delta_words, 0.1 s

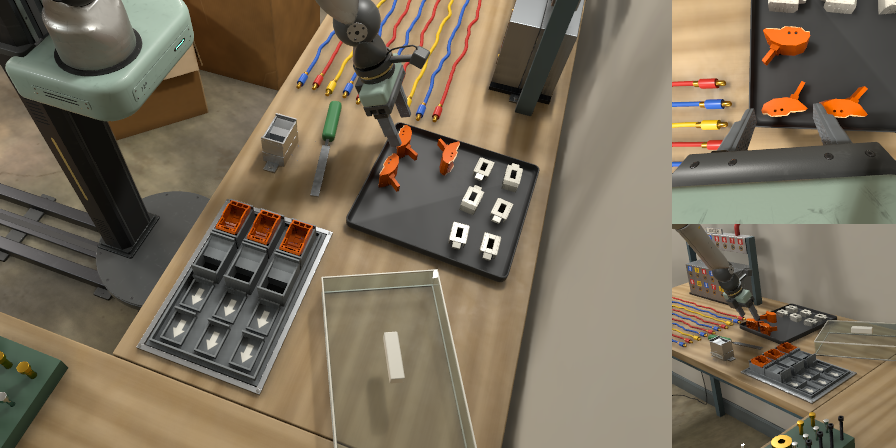R 133 749 753, 40 91 -13, -30 0 -96, 69. Base. Camera 814, 1 82 57, 100 -2 0

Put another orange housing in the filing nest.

R down 18 near 1 tipaway 0
